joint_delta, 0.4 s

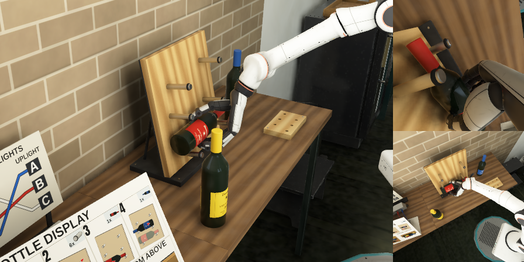R joints 20 30 95 23 34 138, 787 -203 137, 93 -6 -37, -35 22 -91, 67, tips 19 26 176, 30 113 178, 6 115 179, -18 113 173, -39 108 155. Torso joints 489. Base. Camera 930 1244 897, -8 -88 -47, -100 8 2

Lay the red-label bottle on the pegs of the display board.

R502507509536485466485t501527495i499479497m499486497r500493499l500500500 B500500500
